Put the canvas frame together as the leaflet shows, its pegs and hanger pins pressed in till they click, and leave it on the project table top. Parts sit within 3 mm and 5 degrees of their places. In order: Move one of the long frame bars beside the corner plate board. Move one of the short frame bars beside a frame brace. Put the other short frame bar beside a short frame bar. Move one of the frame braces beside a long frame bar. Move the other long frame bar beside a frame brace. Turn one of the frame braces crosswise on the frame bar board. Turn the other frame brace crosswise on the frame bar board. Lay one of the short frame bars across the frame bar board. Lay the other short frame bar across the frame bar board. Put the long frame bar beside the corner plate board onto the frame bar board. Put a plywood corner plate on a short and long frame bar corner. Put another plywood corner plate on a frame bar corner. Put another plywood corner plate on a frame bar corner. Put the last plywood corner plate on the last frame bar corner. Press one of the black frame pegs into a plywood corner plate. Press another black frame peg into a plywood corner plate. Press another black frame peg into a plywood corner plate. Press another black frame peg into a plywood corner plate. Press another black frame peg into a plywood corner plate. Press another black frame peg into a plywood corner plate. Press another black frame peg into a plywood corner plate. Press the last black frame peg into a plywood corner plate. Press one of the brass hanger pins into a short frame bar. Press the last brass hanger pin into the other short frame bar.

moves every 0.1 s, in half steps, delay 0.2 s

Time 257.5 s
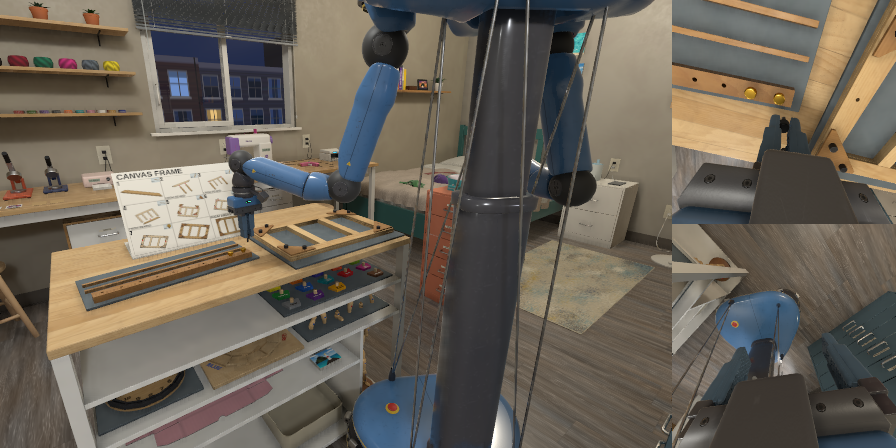C518 R631593539500600500599500510093e644547462 L432598518499600500575501567012e505553496

L615500569501506498500
L615500569
L616502572501504498500
L616502572501506498500
L616502572501506498500
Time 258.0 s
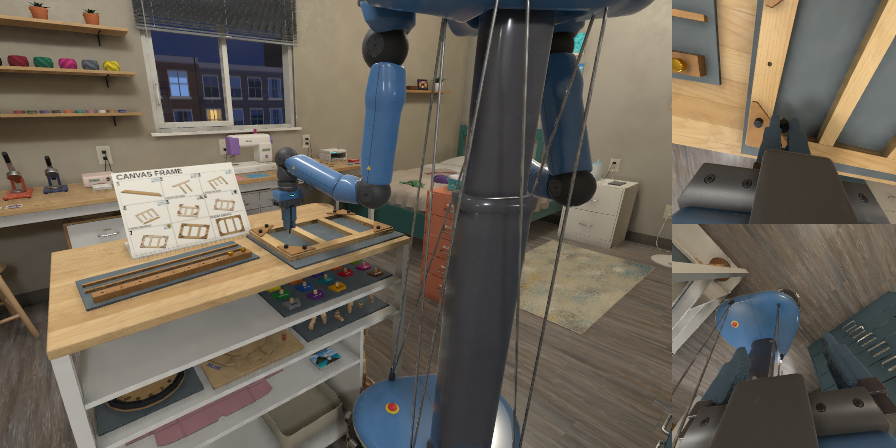C518 R631593539500600500599500510093e644547462 L463598537499600500577501564012e526556492

L614502571501504498500
L614500571501504498500
L616500572501504498500
L616500572501506498500
L616502572
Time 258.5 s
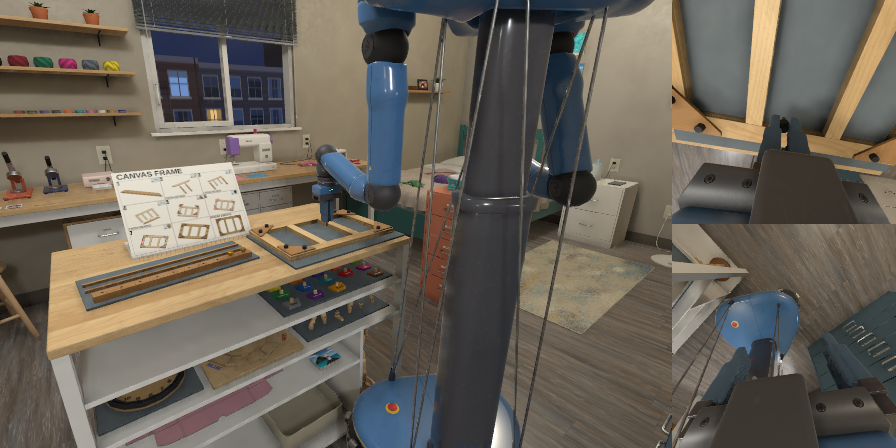C518 R631593539500600500599500510093e644547462 L495597556499600499580501560012e532557487

L616502572501504498500
L616500572501506498500
L612500570
L605500566501504498500
L584500551501504498500
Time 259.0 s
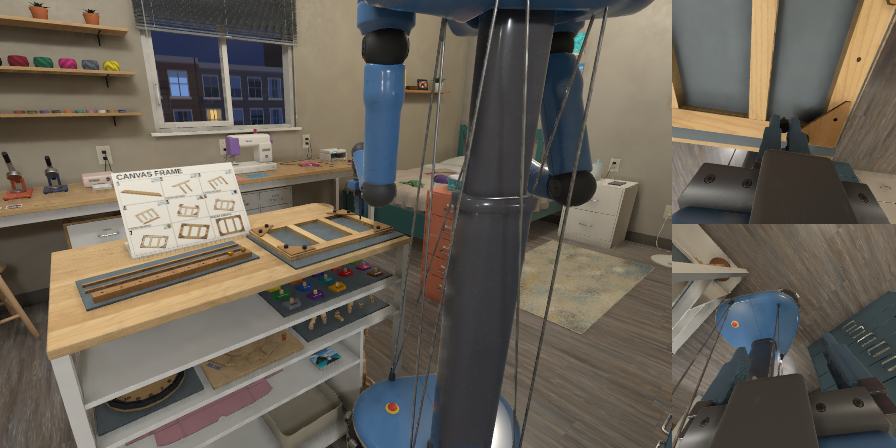C518 R631593539500600500599500510093e644547462 L526597575499600500583501556012e530556495

L557500534
L527500517
hold
hold
L500500500
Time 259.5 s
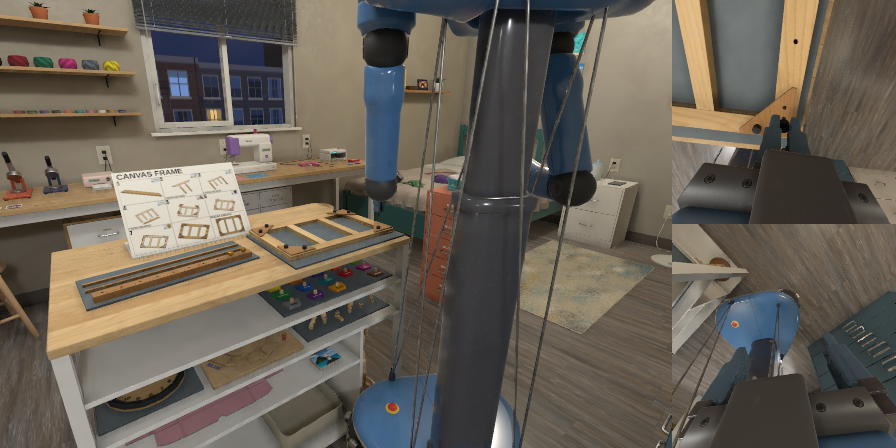C518 R631593539500600500599500510093e644547462 L543598584499600500584501555012e532555507

L502504501
L502522501
L499540502
L500538500
L500524500
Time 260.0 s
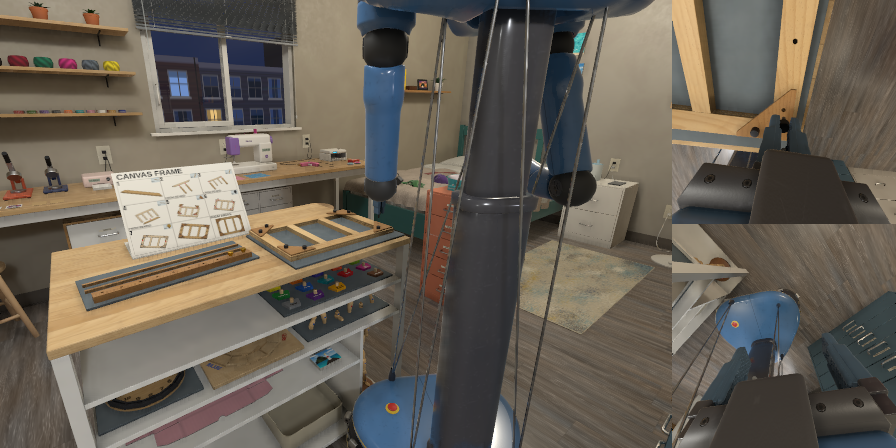C518 R631593539500600500599500510093e644547462 L543601584500600500584501555012e532555507

L503514499
L504508500
hold
L502500501
L502504501
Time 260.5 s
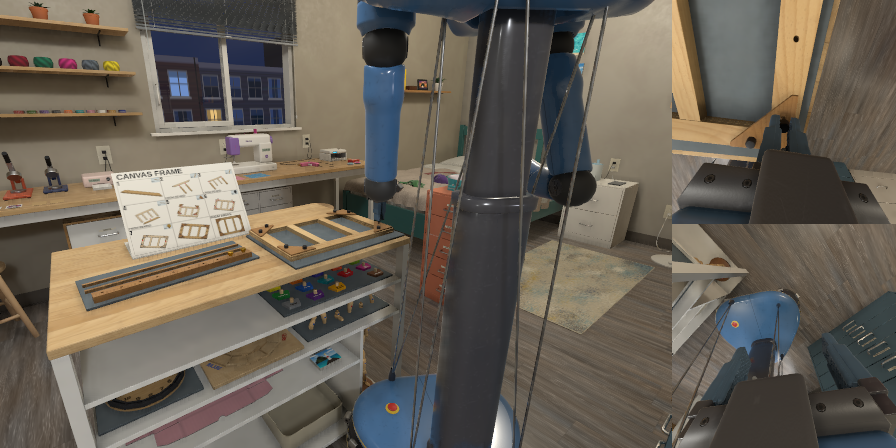C518 R631593539500600500599500510093e644547462 L543606585500600500584501555012e532555506

L500510500
L500514500
L500514500
L500510500
hold
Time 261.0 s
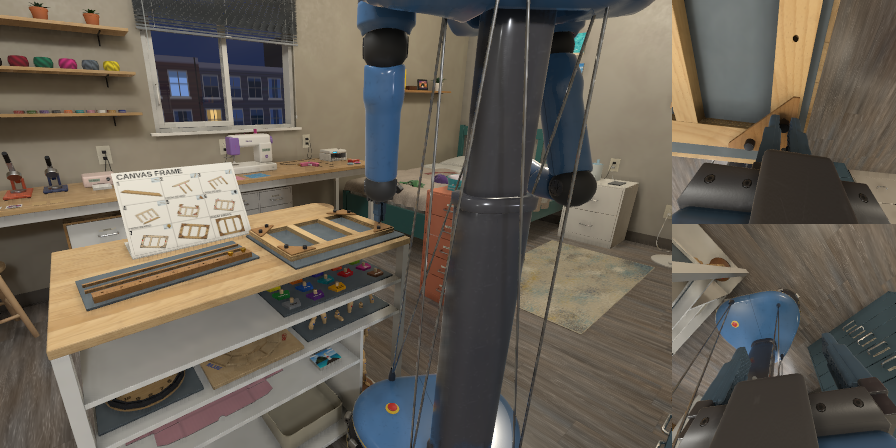C518 R631593539500600500599500510093e644547462 L543608585500600500584500555013e532555506

hold
L499516497
L498524495
L499530493
L498534492498502499500
L499528490
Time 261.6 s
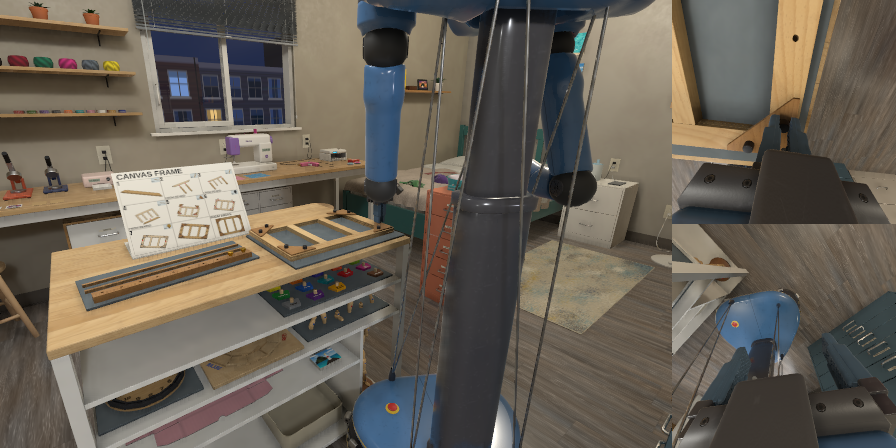C518 R631592539500600500599500510093e644547462 L543609585500600501584500555013e532555506

L499526490
L498514495
L499500497496500500510
L499498497
hold
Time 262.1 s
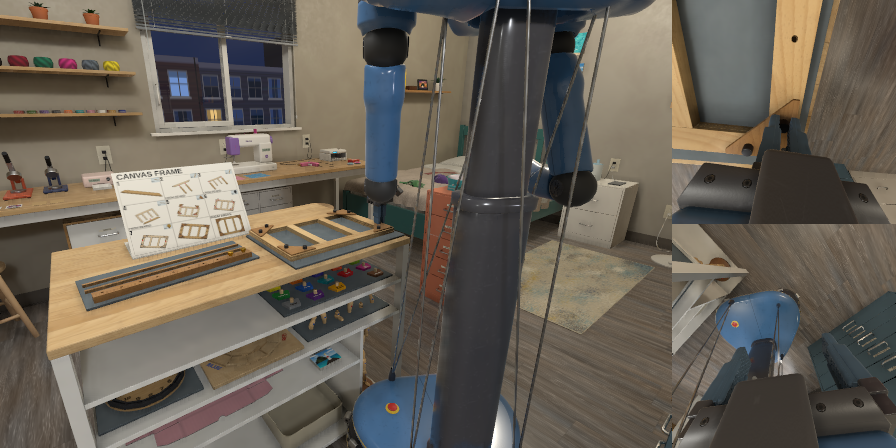C518 R631593539500600500599500510093e644547462 L543610585500600502584499554013e532555505

hold
hold
hold
hold
hold
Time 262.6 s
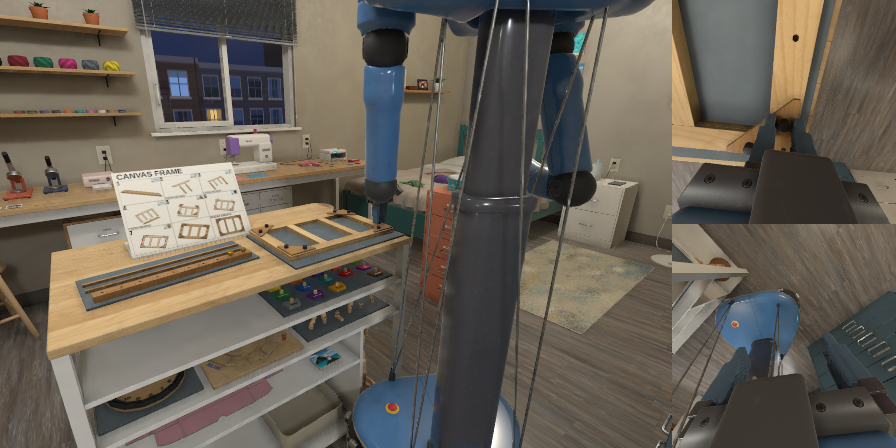C518 R631592539500600500599500510093e644547462 L543609584500600500584500554023e532555505

L500474500
L491450495500500500504
L458456477
L422476454500498500500
L397490438
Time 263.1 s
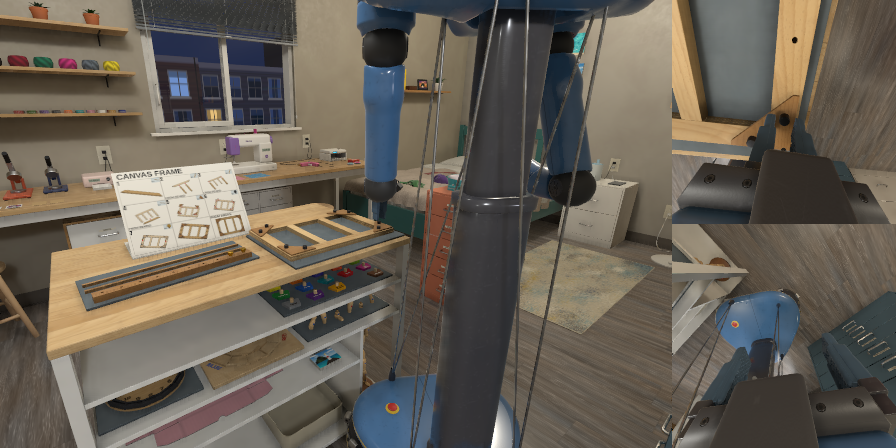C518 R631593539500600500599500510093e644547462 L543606585500600500584500554023e532555505

L384496433
L382498432
L382498432499498502500
L382498432
L383498430
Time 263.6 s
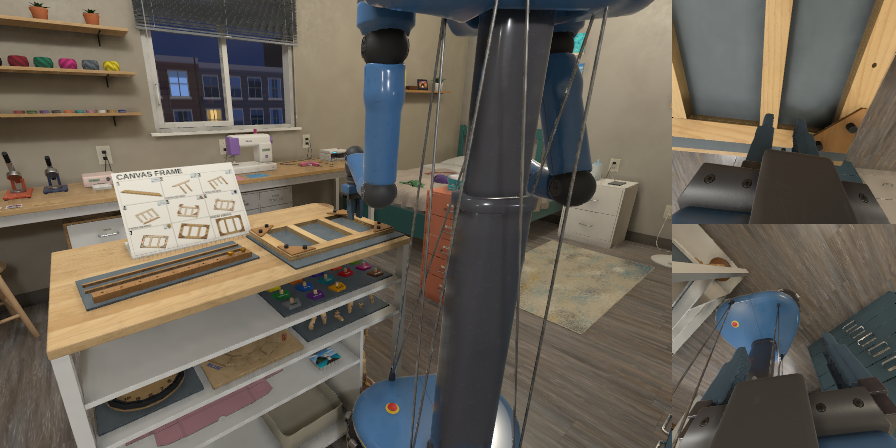C518 R631592539500600500599500510093e644547462 L515600569501600501584499555027e530557492

L381498431499498502500
L381500431
L381500431
L381498431
L380498433498498503500
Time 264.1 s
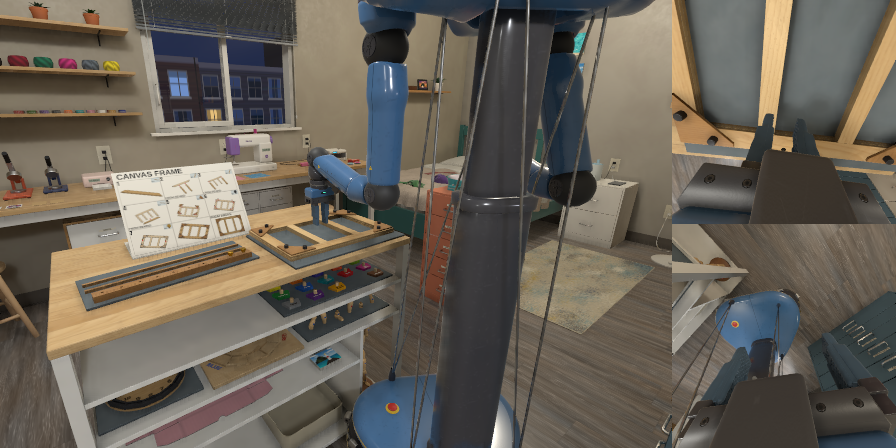C518 R631593539500600500599500510093e644547462 L483599551501600501583499556027e531557489

L381498431
L381498431497498501500
L380498433
L381496434499498502500
L389496436
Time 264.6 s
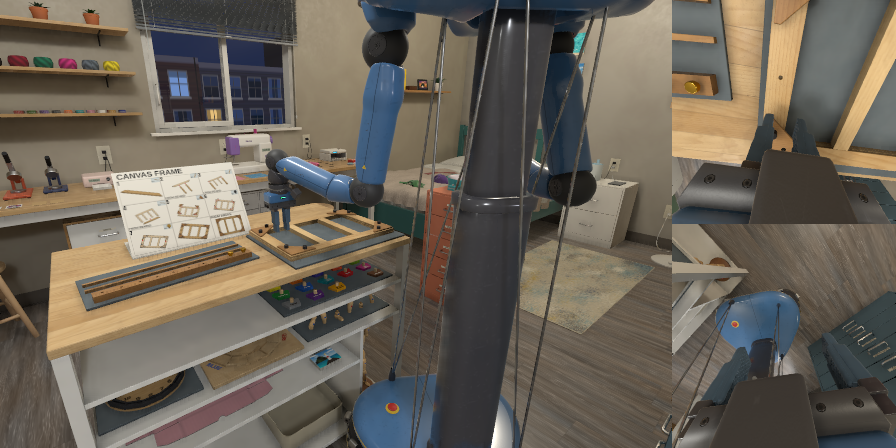C518 R631593539500600500599500510093e644547462 L450599532501600500582499557027e519556495

L415498450
L442498468
L470498483
hold
hold
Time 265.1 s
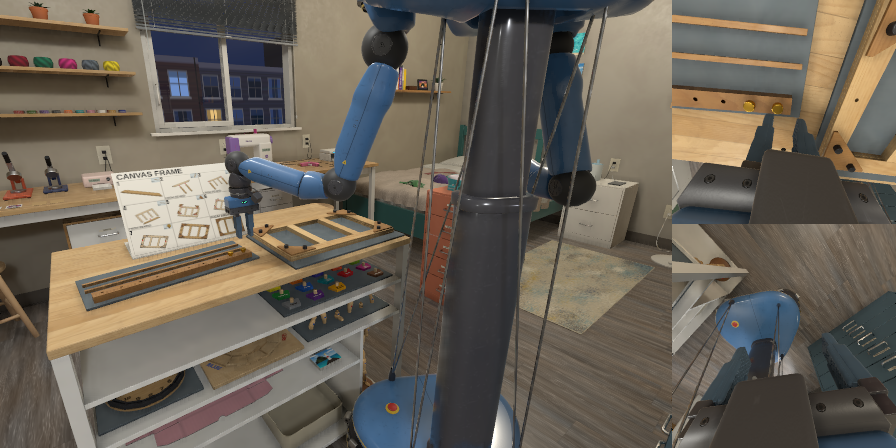C518 R631592539500600500599500510093e644547462 L425598518501600500582499558027e501551497

hold
L500518500
L500536500
L500542500
L499540502
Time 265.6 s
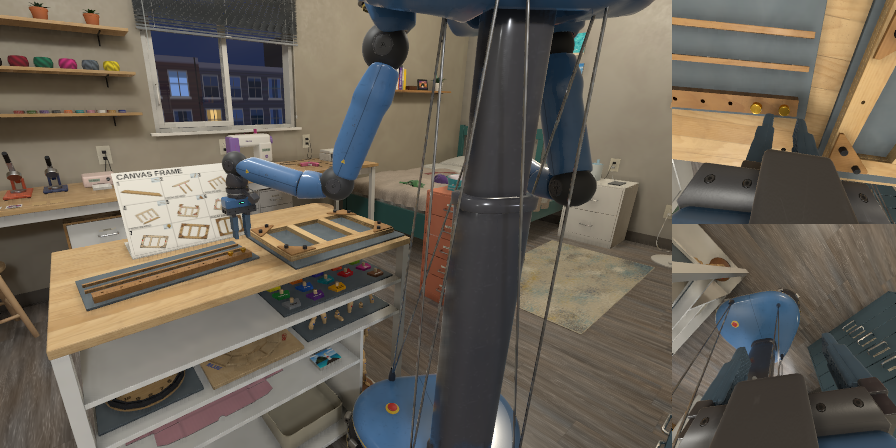C518 R631593539500600500599500510093e644547462 L424600517500600500582500558027e500551497

L500536500
L500528500
L500516500
hold
hold
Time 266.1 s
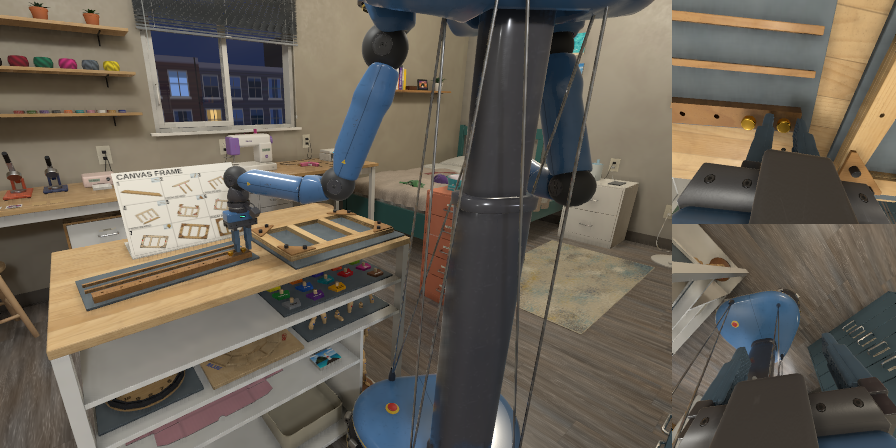C518 R631593539500600500599500510093e644547462 L424610517500600500582500558027e501551497

L500498500500500500473
hold
hold
hold
hold
hold
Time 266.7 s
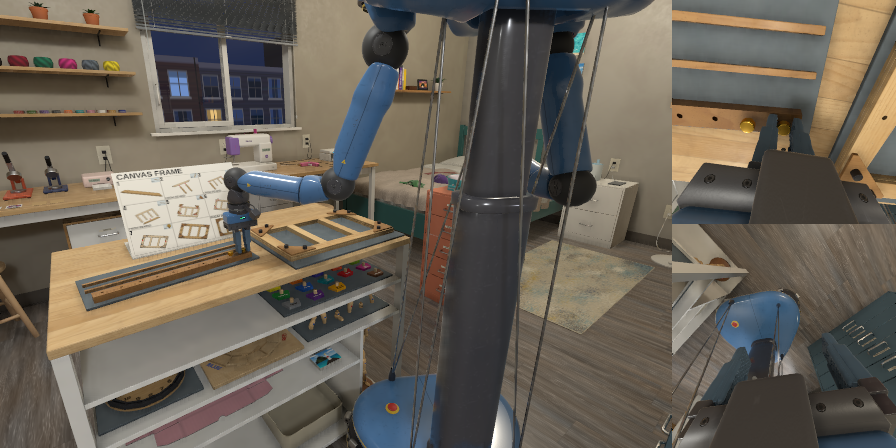C518 R631593539500600500599500510093e644547462 L424611517500600500582500558017e501551497

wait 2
L500476500
L503452502
L515442513
L533444527
L559466549
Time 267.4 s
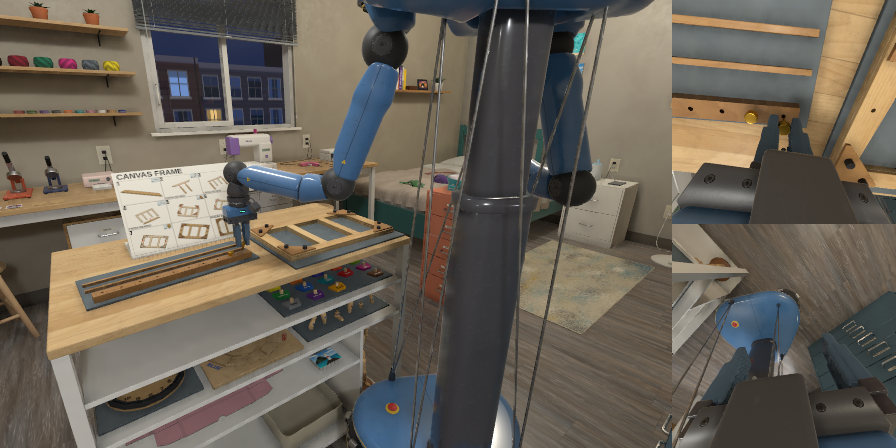C518 R631593539500600500599500510093e644547462 L424604518500600500582500558016e501551497

L584490570
L596500582
L598502582
L598502582
L596502582
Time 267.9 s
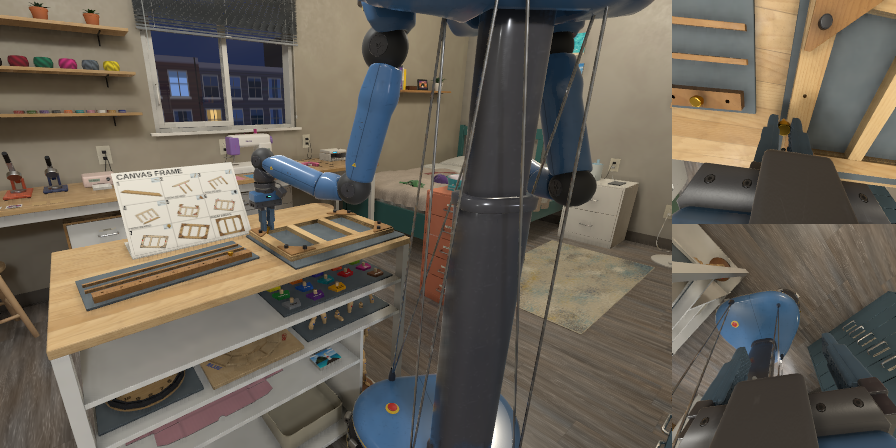C518 R631593539500600500599500510093e644547462 L445598535500600499582501558016e513554498

L596502582
L598502582
L600502583
L597502584
L597500584
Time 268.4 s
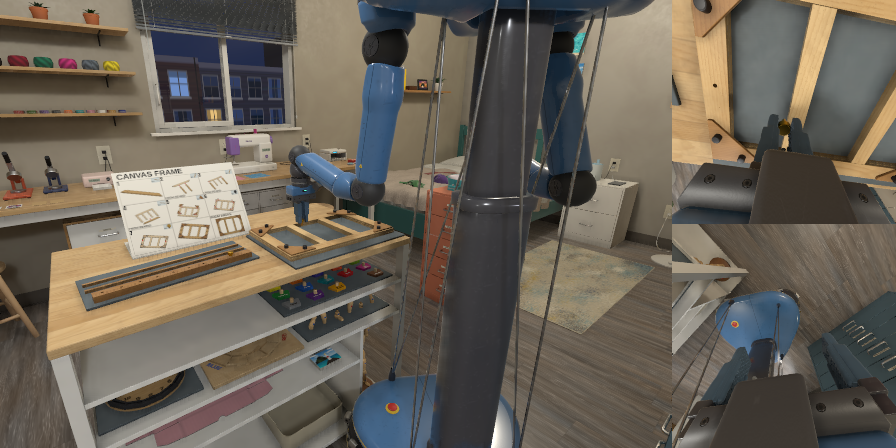C518 R631593539500600500599500510093e644547462 L472598557500600499582501558016e523556498

L597500584
L597502584
L599502585
L599500585
L597500584
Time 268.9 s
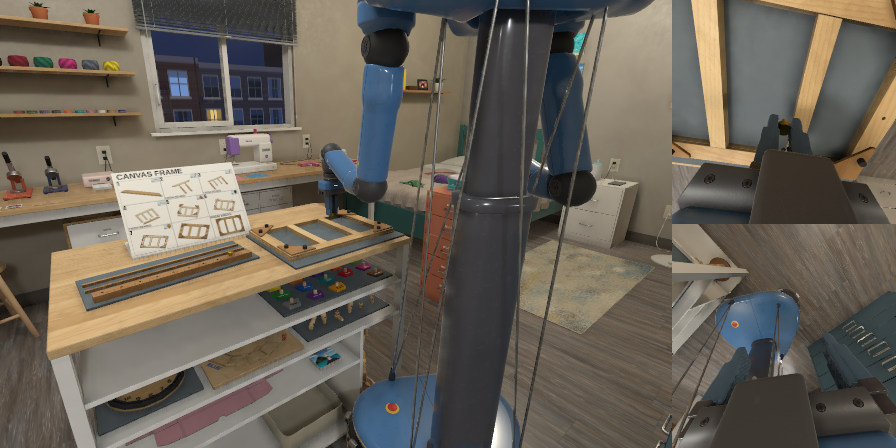C518 R631593539500600500599500510093e644547462 L499599579500600499582501558016e525555504

L596500582
L589500578
L568500559
L545500539
L522500522
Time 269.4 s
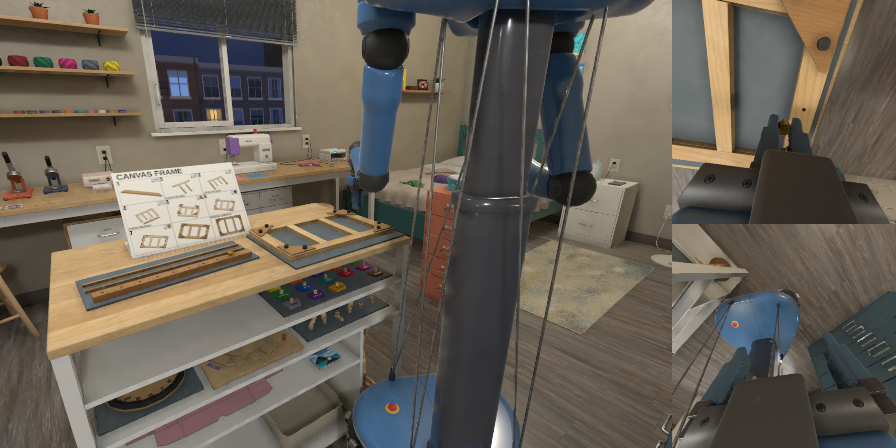C518 R631593539500600500599500510093e644547462 L525599600500600499582501558016e528551520

hold
hold
hold
L500520500
L500540500
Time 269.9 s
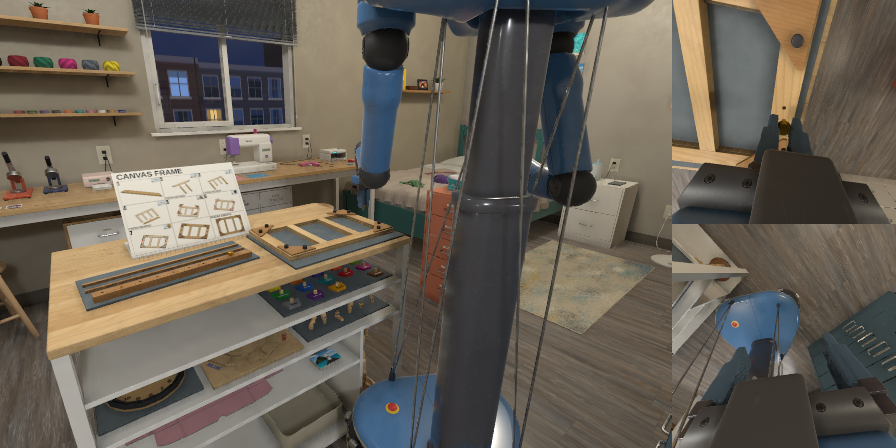C518 R631593539500600500599500510093e644547462 L529599604500600500582500558016e530550525

L498542499
L497532501
L500522500
L500516500
L500514500
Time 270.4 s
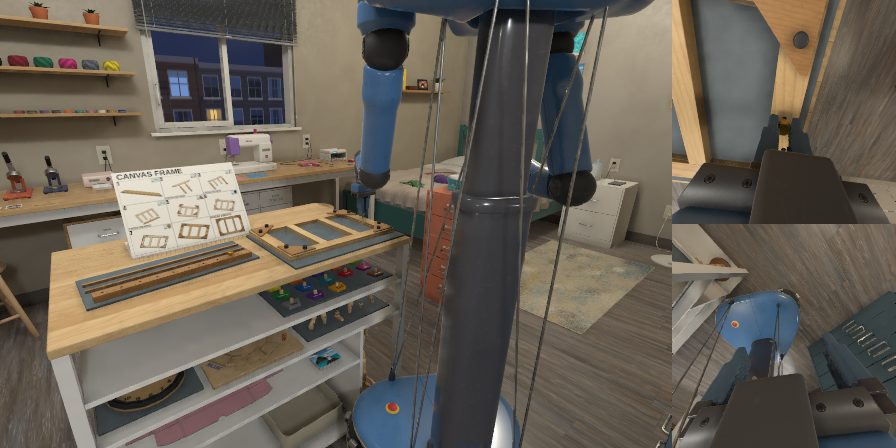C518 R631593539500600500599500510093e644547462 L529608604500600500582500558016e530550524

L500514500
L500514500
hold
hold
L499518497
L500524496
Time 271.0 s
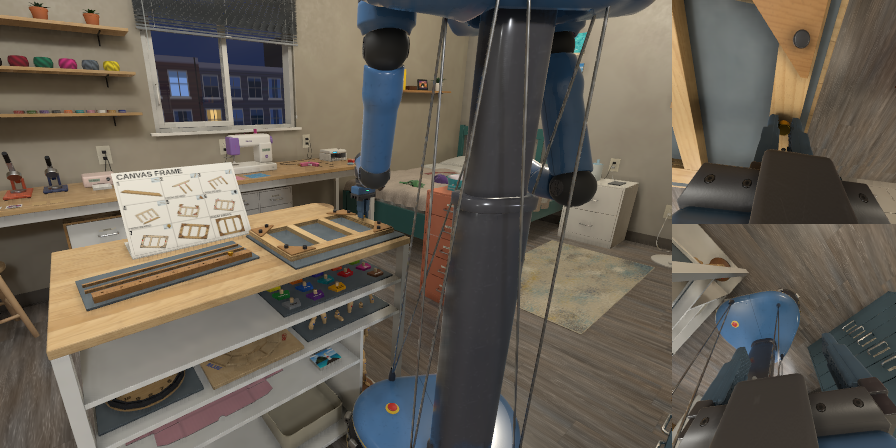C518 R631593539500600500599500510093e644547462 L529610604500600500582500558016e530550525

L499530493
L500534491
L500530491
L499520493
L500508496
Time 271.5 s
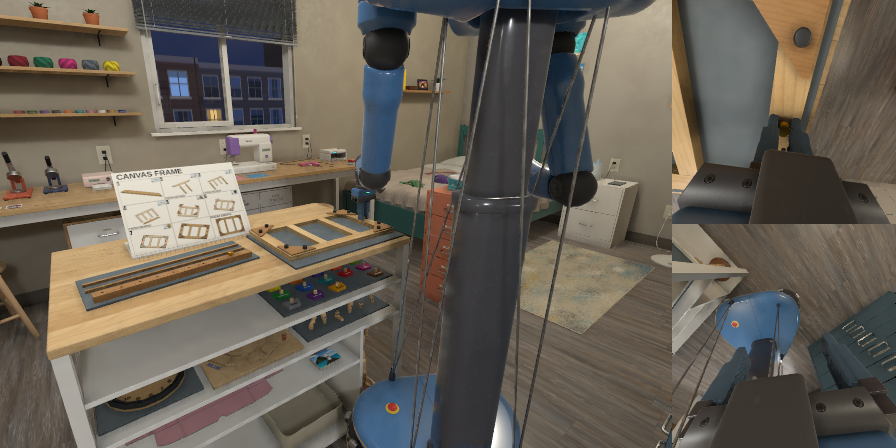C518 R631593539500600500599500510093e644547462 L529612604500600501582499558016e530550524

L498496499
L495494497
L491492495
hold
L499494497500500500511
hold
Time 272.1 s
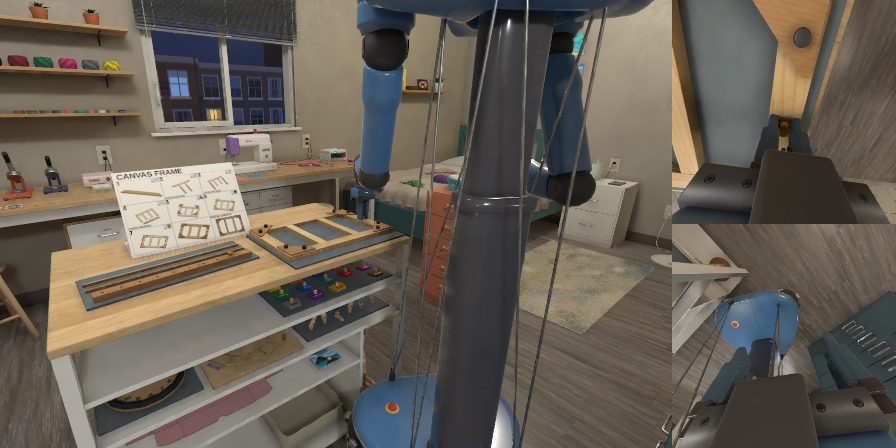C518 R631593540500600500599500510093e644548462 L528611604500600500582500558016e529550524

hold
hold
hold
hold
L499476497
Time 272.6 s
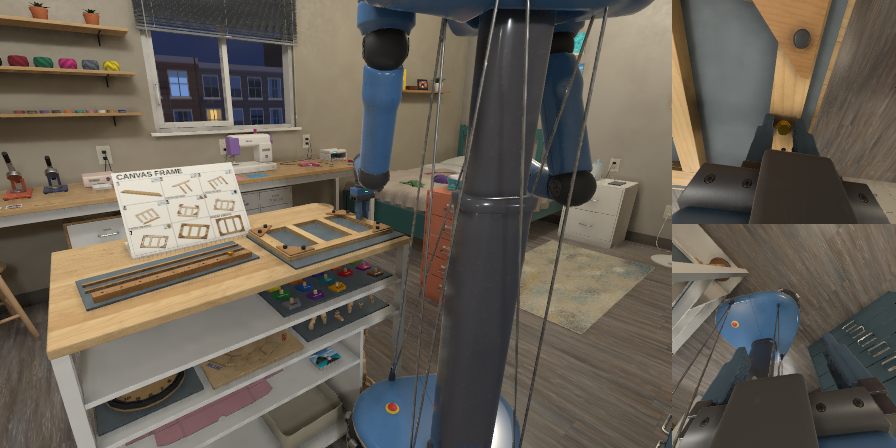C518 R631593539500600500599500510093e644547462 L528611603500600500582500558027e529550523

L494452494
L471452474
L442466452500498500500
L419482432
L405494419499498502500
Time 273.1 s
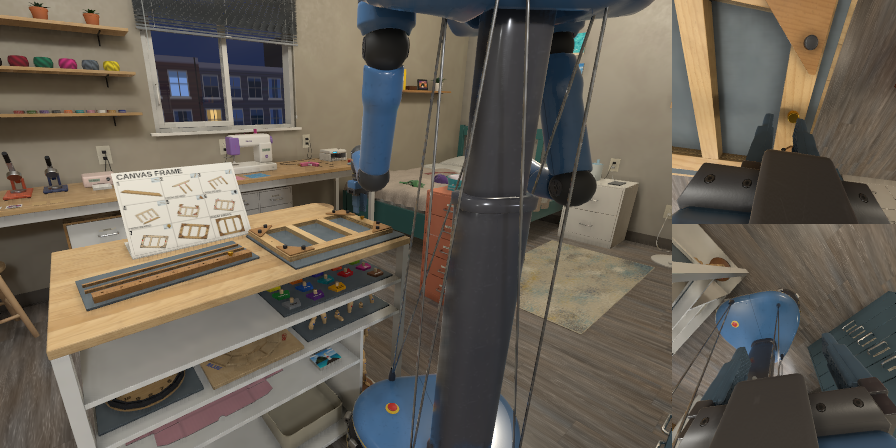C518 R631593540500600500599500510093e644547462 L523602600500600500581500558027e529551521

L399498414499498502500
L399498414
L399500414500498500500
L399500414
L399498414497498501500
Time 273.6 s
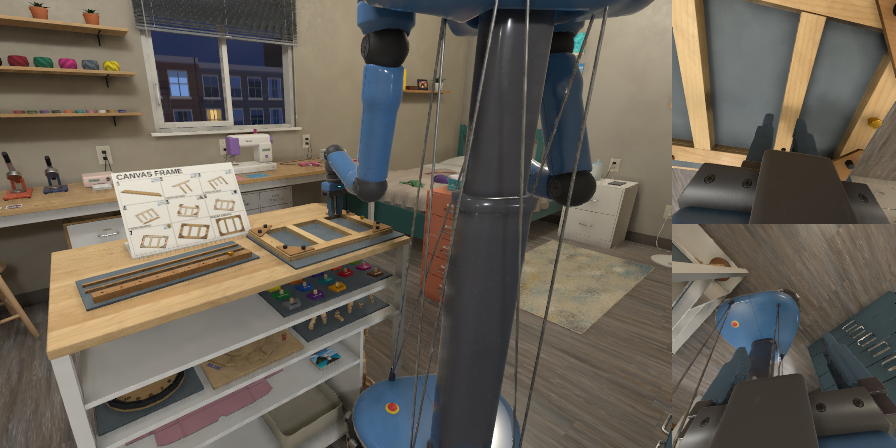C518 R631593539500600500599500510093e644547462 L497600578500600501580499559027e525555505

L399498414
L398498413499498502500
L397498415499496502500
L398498416
L397498415499498502500
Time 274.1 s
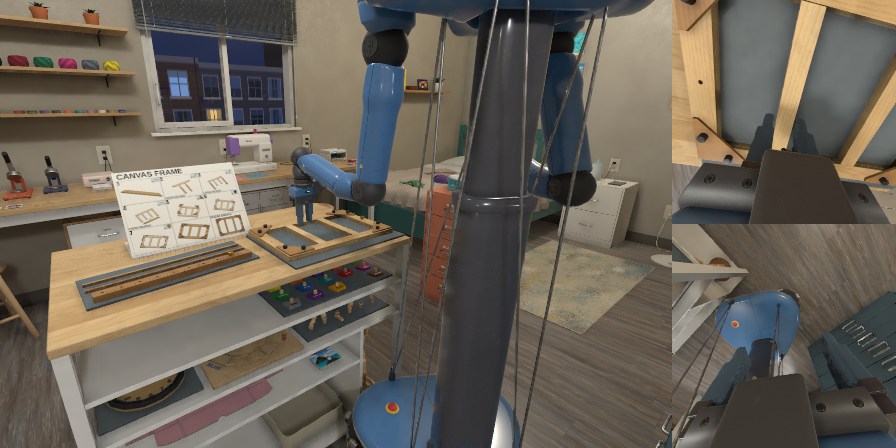C518 R631593539500600500599500510093e644547462 L469599554501600501579499561027e523556498

L398498413
L397498415499498502500
L397498415
L398498413497498501500
L400498417
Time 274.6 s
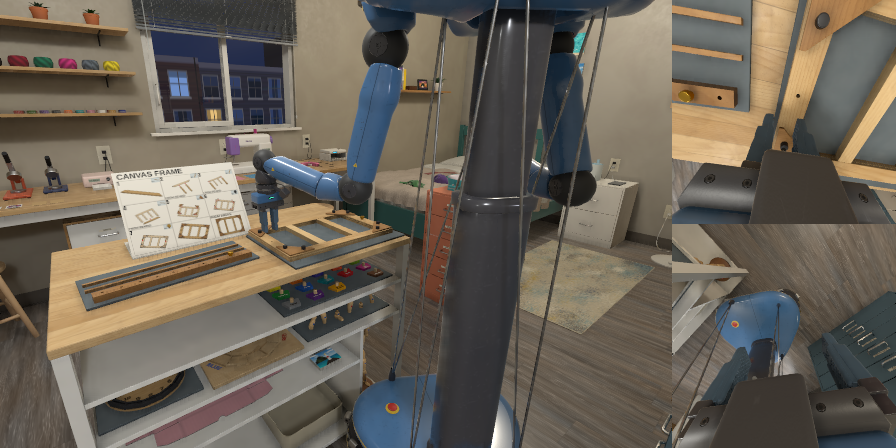C518 R631593539500600500599500510093e644547462 L441599531501600501578499563027e514555498

L406498422499498502500
L427498438
L452498459499498502500
L475498479
hold
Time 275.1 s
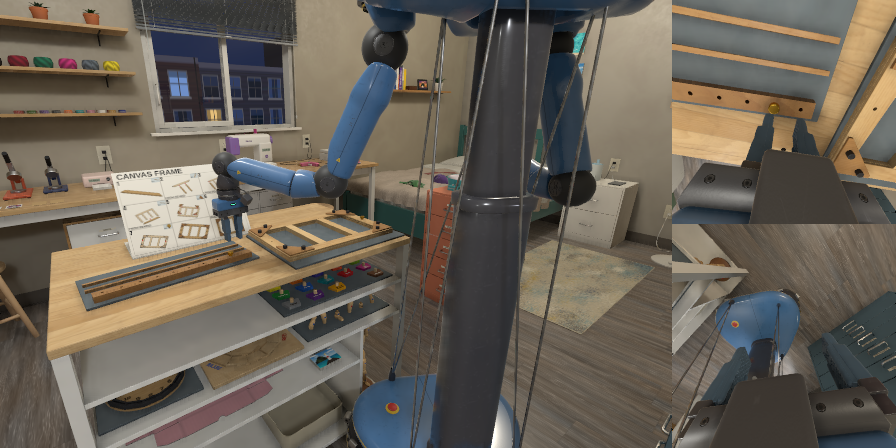C518 R631593539500600500599500510093e644547462 L419599513501600501577499564027e496550496

hold
hold
L499518502
L499536502
L500542500
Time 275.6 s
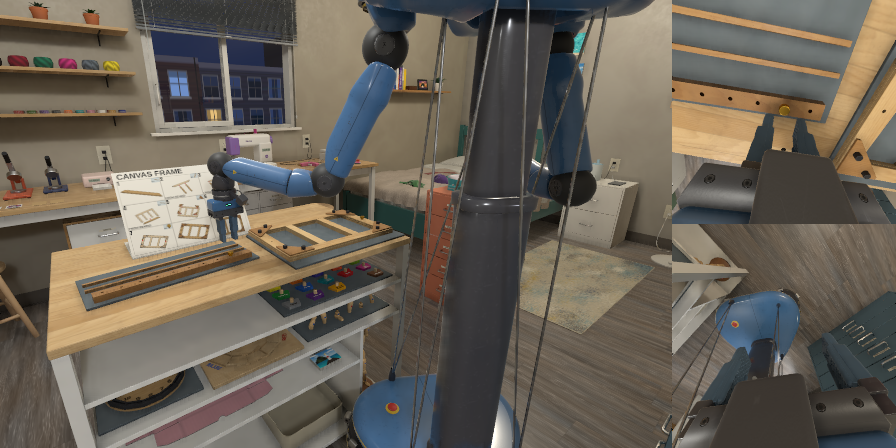C518 R631593539500600500599500510093e644547462 L415599510500600500577500564027e494549496

L500540500
L500536500
L500528500
L500514500
hold
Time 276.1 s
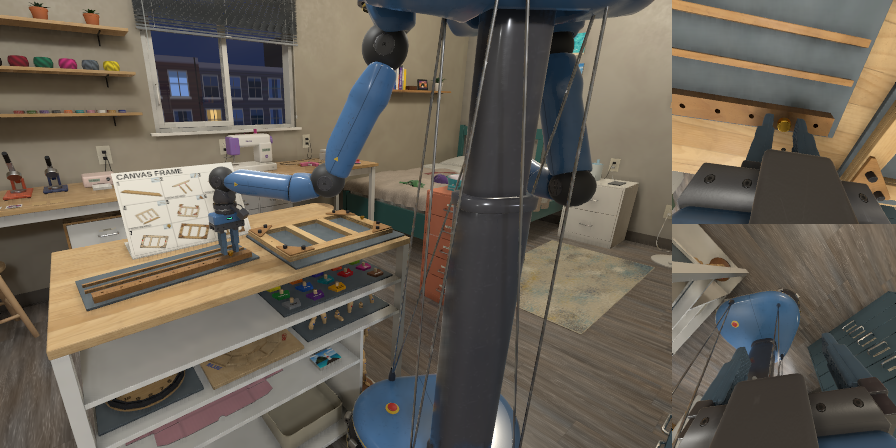C518 R631593539500600500599500510093e644547462 L415610510500600500577500564027e494549496

hold
L500500500500500500473
hold
hold
hold
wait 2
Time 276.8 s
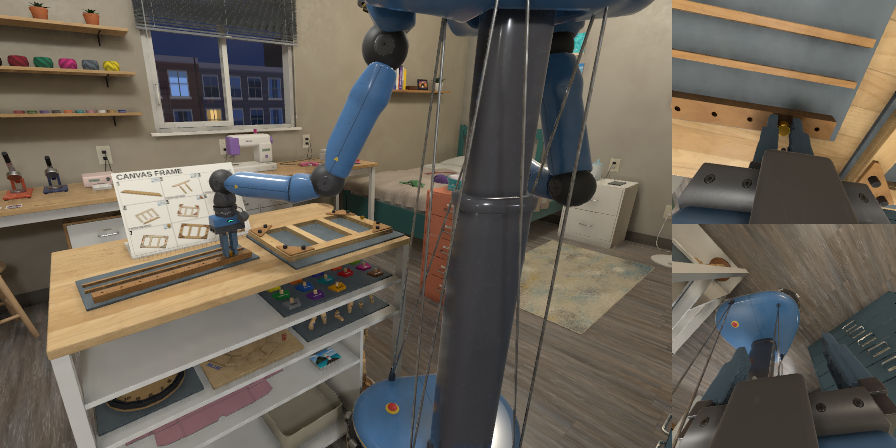C518 R631593539500600500599500510093e644547462 L415611510500600500577500564017e494549496

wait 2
L500472500
L503446502
L517442519
L538450539
L560470568
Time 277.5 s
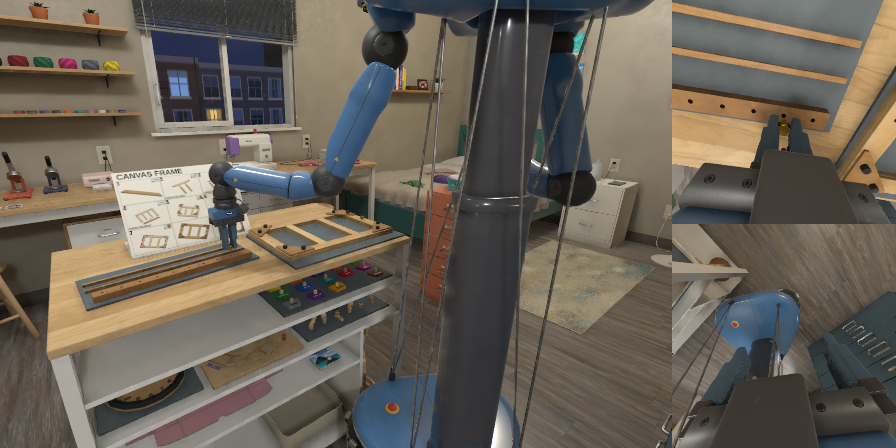C518 R631593539500600500599500510093e644547462 L416603511500600500577500564016e494549496

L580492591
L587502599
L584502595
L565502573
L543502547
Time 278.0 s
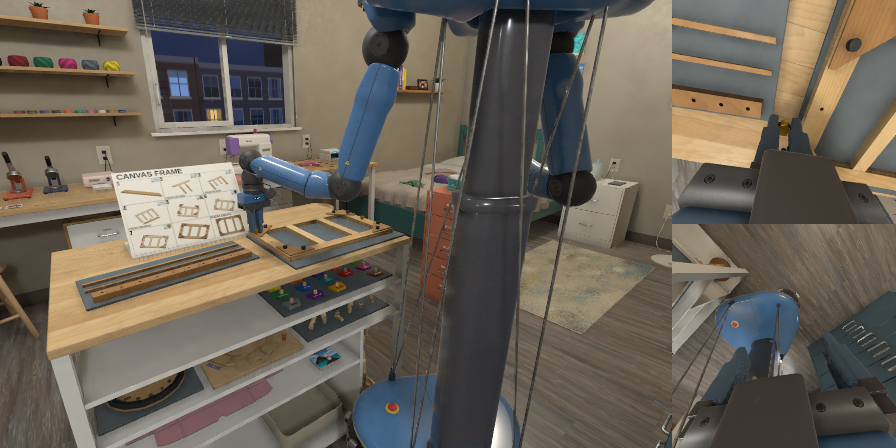C518 R631593539500600500599500510093e644547462 L435598532500600499577500564016e506553500

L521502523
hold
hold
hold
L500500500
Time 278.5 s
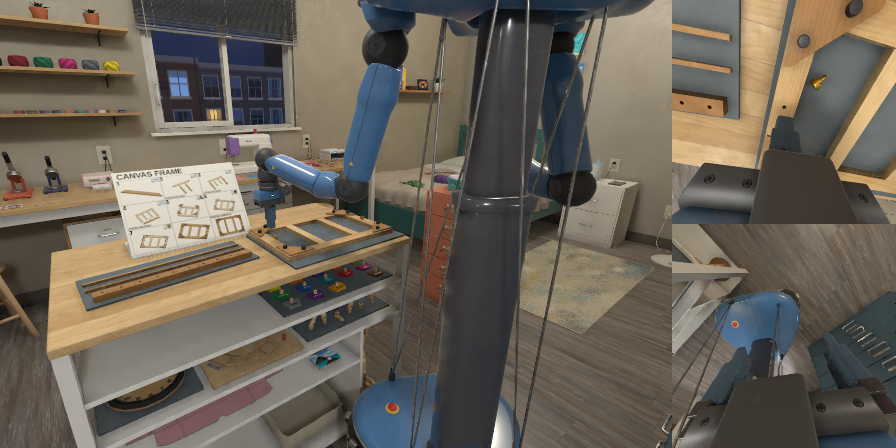C518 R631593539500600500599500510093e644547462 L444599541500600500577500564000e511554501

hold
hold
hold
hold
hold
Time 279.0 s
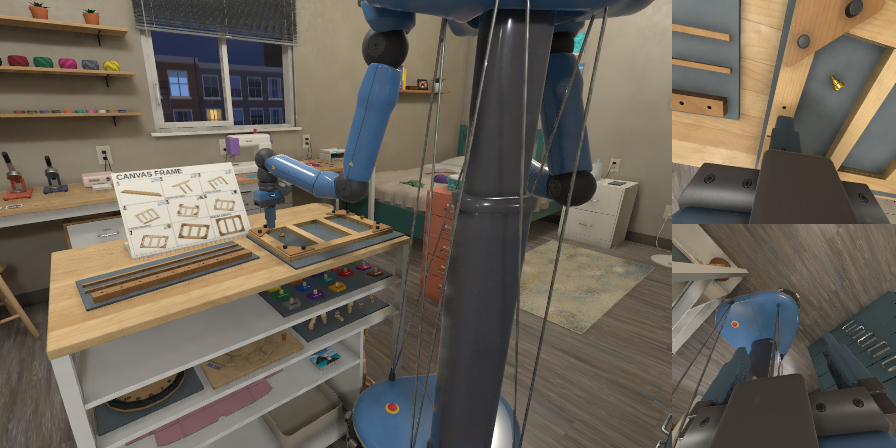C518 R631593539500600500599500510093e644547462 L444599541500600500577500564000e511554501

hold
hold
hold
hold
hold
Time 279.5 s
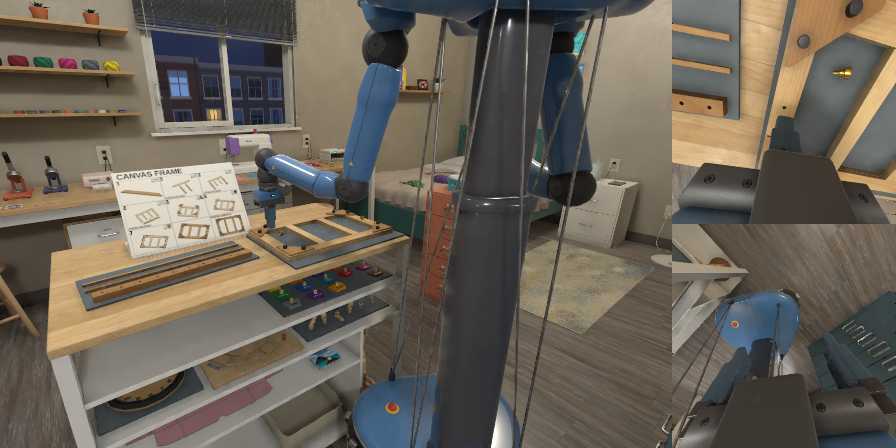C518 R631593539500600500599500510093e644547462 L444599541500600500577500564000e511554501

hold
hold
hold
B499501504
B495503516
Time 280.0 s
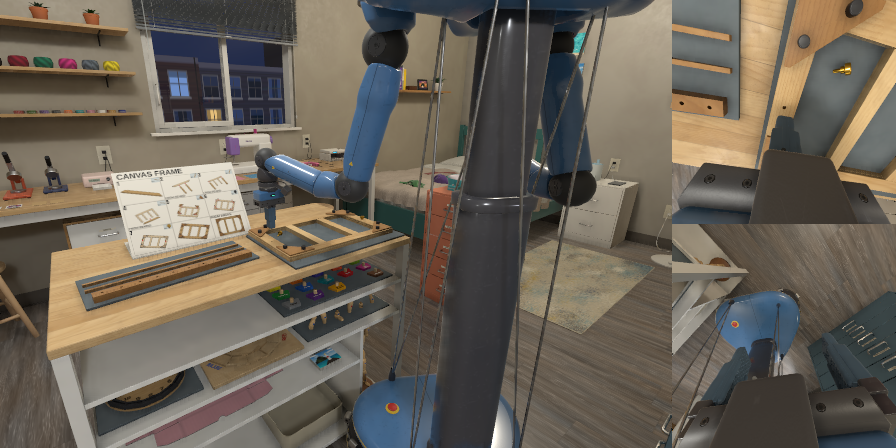C518 R631593539500600500599500510093e644547462 L443599541500600500577500564000e511554501

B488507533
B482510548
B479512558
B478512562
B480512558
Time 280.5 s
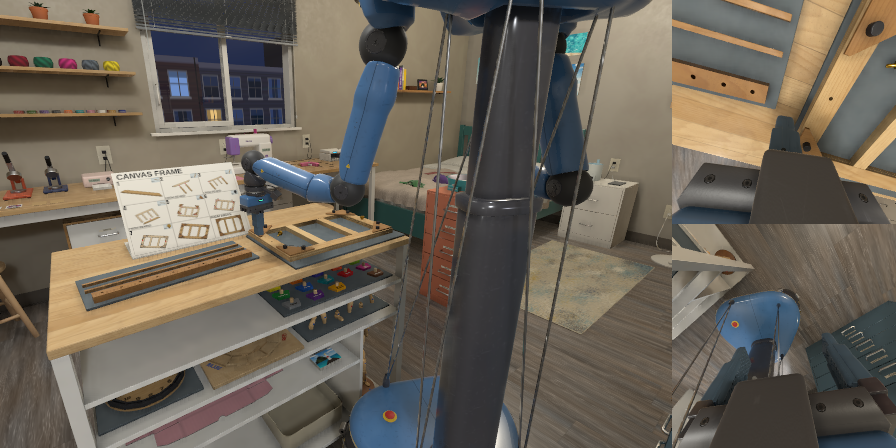C518 R621593539500600500598500522093e643547462 L435599519500600500569500573000e507554489

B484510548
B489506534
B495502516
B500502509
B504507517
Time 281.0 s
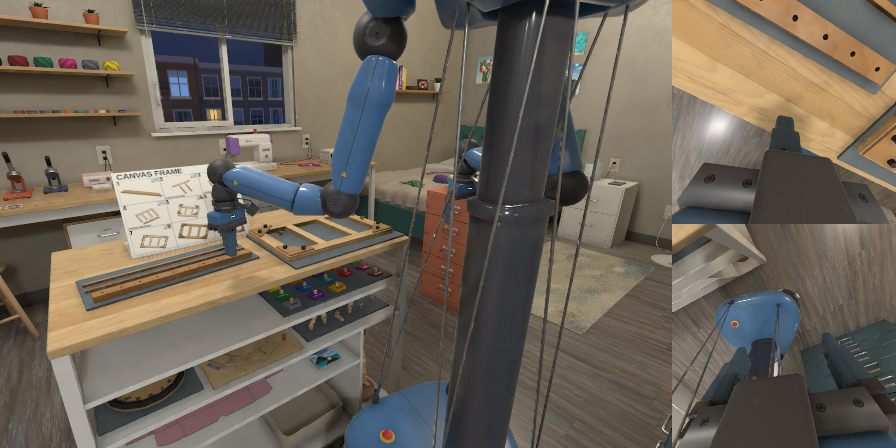C518 R605592533500600500592500539093e641547463 L425599480500600501555499584000e502554462

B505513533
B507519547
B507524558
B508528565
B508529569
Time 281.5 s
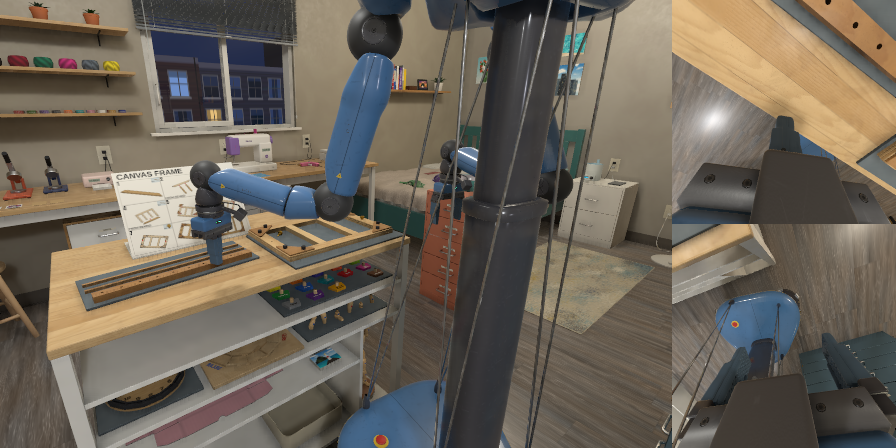C518 R593593536500600500588500547093e635547469 L419598466500600500547500589000e497554454

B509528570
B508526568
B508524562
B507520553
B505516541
